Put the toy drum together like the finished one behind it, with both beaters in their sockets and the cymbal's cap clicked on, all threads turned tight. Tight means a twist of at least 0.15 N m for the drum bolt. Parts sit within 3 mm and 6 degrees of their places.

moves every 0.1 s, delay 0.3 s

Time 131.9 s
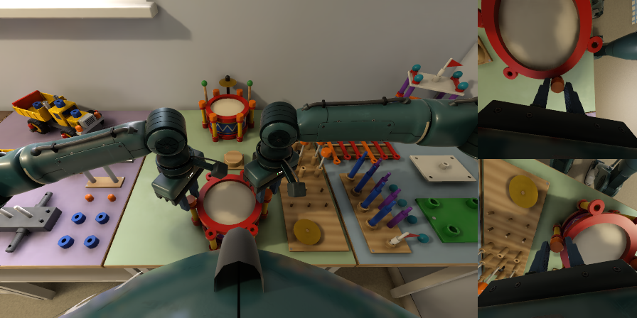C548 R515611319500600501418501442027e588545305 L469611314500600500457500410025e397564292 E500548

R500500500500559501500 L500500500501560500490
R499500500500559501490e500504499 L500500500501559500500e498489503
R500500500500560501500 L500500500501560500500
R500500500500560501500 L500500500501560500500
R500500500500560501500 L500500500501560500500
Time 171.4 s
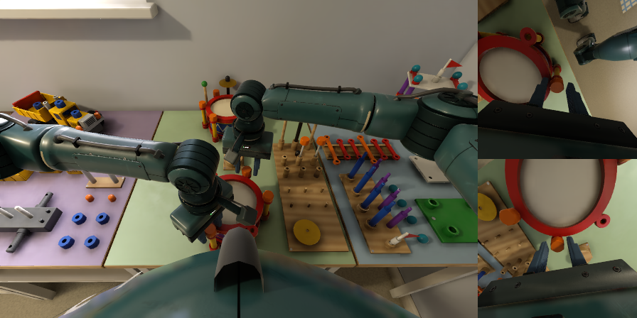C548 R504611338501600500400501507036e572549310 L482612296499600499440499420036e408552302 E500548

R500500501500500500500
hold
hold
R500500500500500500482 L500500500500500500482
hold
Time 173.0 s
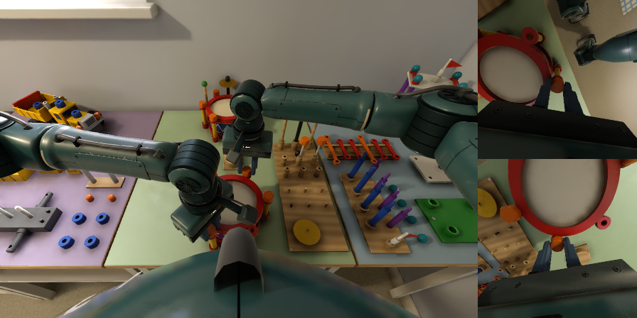C548 R504611338501600500403501523024e572548310 L482612296499600499436499423024e408552303 E500548

R500501500501559501500e501504499 L500500500500560500500
R500501500501561500500 L500500500500561500500
R500501500501560500500 L500500500500559500500
R500501501501560500500 L500500500500560500500
R500501501501559500500e500505499 L500500500500560500500e502490502
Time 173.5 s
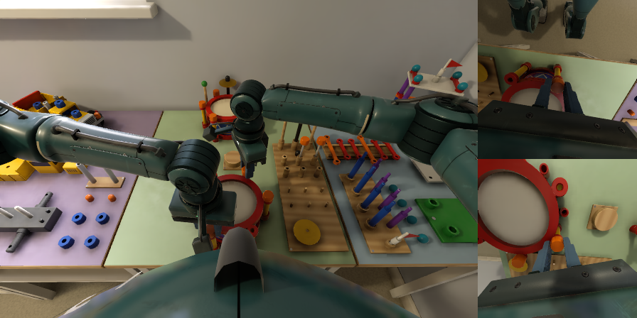C548 R504612338501600500478500598024e572551309 L482612296499600500402499520024e408547304 E500548

R500501501501560500500 L500500500500560500500
R500501501501561500500 L500500500500560500500
R500501501501560500500e499506499 L500500500500560500500
R500501501501560500500 L500500500500560500500
R500501501501559500500 L500500500500559500500e502489502
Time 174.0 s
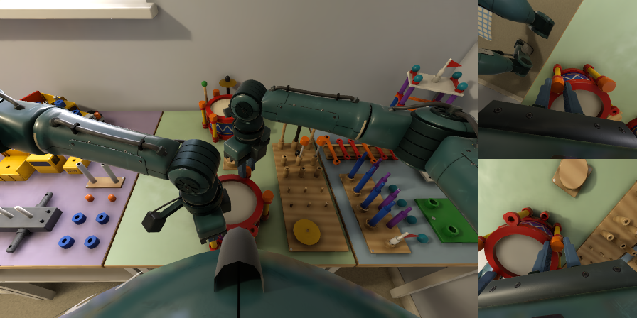C548 R504611338501600500578500563024e572554309 L482612296499600500474500597024e409543305 E500548

R500501501501560500500e499507498 L500500500500560500500
R501501501501560499500 L500500500500560500500
R501501500501560499500 L500500500500560500500
R501501500501560500500 L499500499500560500500
R500501500500560500500e499508498 L500500500500560500500
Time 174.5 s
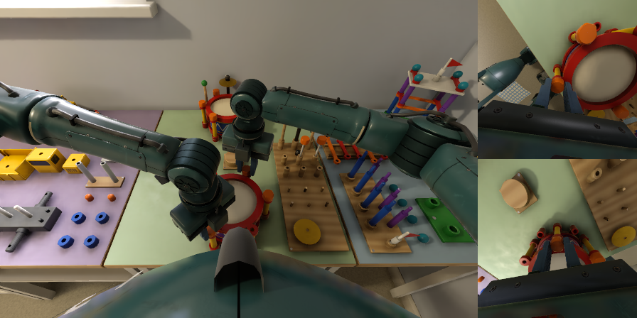C548 R503612338500600500591500458024e572559308 L482612296499600499576501565024e410538305 E500548

R500501500500556500500 L500500500500560500500
R500501500500535500500 L500500500500559500500
L500500500500556500500
L500500500500535500500e502493501
L500500500500514500500
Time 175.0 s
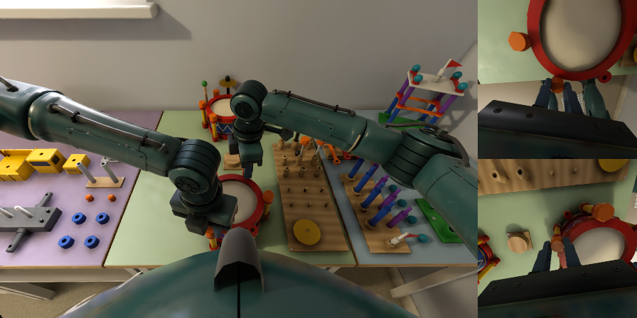C548 R504611338501600500508500400024e571563306 L482612296499600499592501461024e411534306 E500548

hold
hold
R500501500500500500512 L500500500500493500512
R500501500500499500500 L500500500500485500500
R500501500500494500500 L500500500500469500500
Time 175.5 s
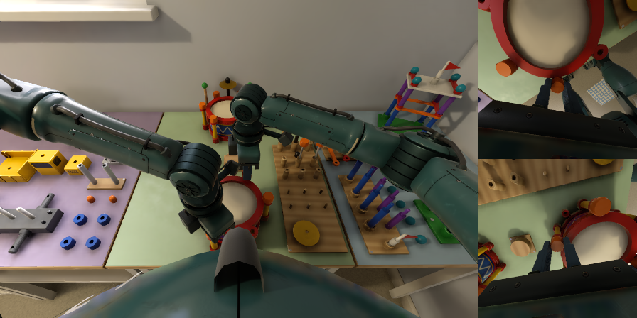C548 R504613338501600500504500400024e570564306 L482614296499600499567500426024e412534306 E500548

R500500500500486500500 L500500500500453500500
R500499500500468500500 L500500500500446500500
R500499500500451500500 L500500500500445500500e498504500
R500500500500444500500 L500500500500445500500
R500500500500442500500e502489503 L500500500500445500500
